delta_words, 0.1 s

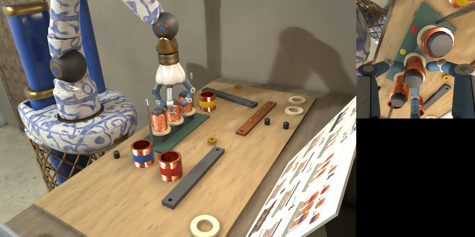R -48 405 853, 0 100 0, 82 0 -57, 50, tips 0 -33 134, 29 16 134, -29 16 134. Base. Camera 498, -4 46 89, 100 9 0

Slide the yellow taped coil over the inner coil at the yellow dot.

R up 5 open 1t500500500i500500500m499500501 B500500500
